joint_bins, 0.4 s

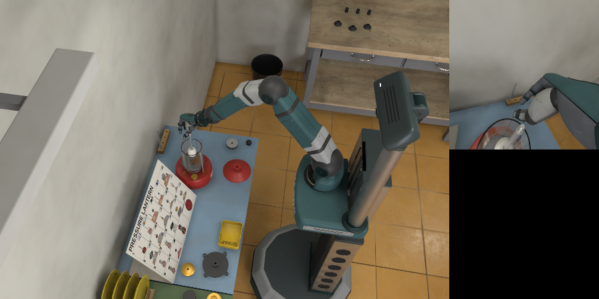R joints 21 39 105 -7 33, 655 -192 259, 28 24 -93, 69 -73 2, 6, tips 15 32 125, 16 62 126, 6 44 73. Torso joints 785. Base. Camera 280 920 1763, 10 -57 -81, -99 -16 0

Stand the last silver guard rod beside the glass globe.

130 125 132 127 129 15 128 128 128 128 128 128 128 128 129 128 128 128 128
